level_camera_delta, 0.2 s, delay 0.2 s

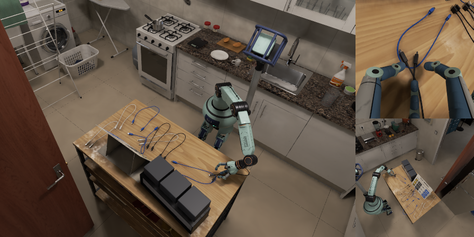R 387 1522 948, -67 74 6, 12 3 99, 46, tips 0 -31 146, 27 15 147, -27 15 147. Base. Camera 1574, 4 72 69, 100 -6 0

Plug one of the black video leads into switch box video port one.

R464521508502501502485t500508499i492495498m510495498 B500500500
